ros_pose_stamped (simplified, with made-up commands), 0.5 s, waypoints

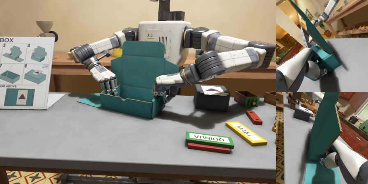R 543 -13 31, -12 24 -96, 31 93 19, 0, tips 11 42 123, 17 52 126, 6 45 63, -10 44 56, -22 42 50. L 543 196 44, 1 -34 -94, -1 94 -34, 6, tips 17 -32 123, 16 -58 123, 6 -46 65, -10 -42 58, -22 -41 53. Base. Camera 1151 444 287, -83 -46 -31, -49 87 1
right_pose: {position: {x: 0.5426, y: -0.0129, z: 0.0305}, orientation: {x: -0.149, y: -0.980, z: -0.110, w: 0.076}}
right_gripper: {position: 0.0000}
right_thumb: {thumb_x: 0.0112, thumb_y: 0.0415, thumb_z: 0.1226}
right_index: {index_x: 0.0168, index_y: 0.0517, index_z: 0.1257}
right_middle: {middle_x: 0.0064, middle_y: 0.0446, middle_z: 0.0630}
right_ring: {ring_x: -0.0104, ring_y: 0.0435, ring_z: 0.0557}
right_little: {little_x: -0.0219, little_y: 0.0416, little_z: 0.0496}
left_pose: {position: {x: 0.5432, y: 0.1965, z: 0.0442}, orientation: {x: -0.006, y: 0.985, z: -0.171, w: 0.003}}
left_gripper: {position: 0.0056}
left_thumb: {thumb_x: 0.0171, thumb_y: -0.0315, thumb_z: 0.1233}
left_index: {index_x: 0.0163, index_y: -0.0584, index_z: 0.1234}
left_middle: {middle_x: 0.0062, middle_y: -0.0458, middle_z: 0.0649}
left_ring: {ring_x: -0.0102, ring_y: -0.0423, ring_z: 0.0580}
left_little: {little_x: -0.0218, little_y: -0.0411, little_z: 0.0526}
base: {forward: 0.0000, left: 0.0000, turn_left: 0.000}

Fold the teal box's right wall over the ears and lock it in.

right_pose: {position: {x: 0.5411, y: -0.0124, z: 0.0226}, orientation: {x: -0.147, y: -0.980, z: -0.107, w: 0.086}}
right_gripper: {position: 0.0003}
right_thumb: {thumb_x: 0.0212, thumb_y: 0.0664, thumb_z: 0.1107}
right_index: {index_x: 0.0221, index_y: 0.0237, index_z: 0.1117}
right_middle: {middle_x: 0.0065, middle_y: 0.0447, middle_z: 0.0630}
right_ring: {ring_x: -0.0103, ring_y: 0.0432, ring_z: 0.0561}
right_little: {little_x: -0.0216, little_y: 0.0419, little_z: 0.0505}
left_pose: {position: {x: 0.5434, y: 0.1990, z: 0.0364}, orientation: {x: -0.006, y: 0.985, z: -0.171, w: -0.001}}
left_gripper: {position: 0.0000}
left_thumb: {thumb_x: 0.0183, thumb_y: -0.0521, thumb_z: 0.1168}
left_index: {index_x: 0.0186, index_y: -0.0436, index_z: 0.1178}
left_middle: {middle_x: 0.0062, middle_y: -0.0449, middle_z: 0.0635}
left_ring: {ring_x: -0.0101, ring_y: -0.0428, ring_z: 0.0557}
left_little: {little_x: -0.0218, little_y: -0.0420, little_z: 0.0513}
